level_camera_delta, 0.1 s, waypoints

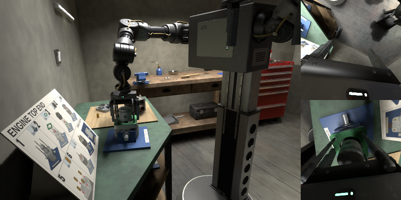R -126 313 747, 0 100 0, -100 0 -10, 100. L 210 -2 357, 0 100 0, 51 0 -86, 110. Base. Camera 425, -1 30 95, 100 4 0

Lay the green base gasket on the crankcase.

R500501500501499499510 L500500500 B500500500
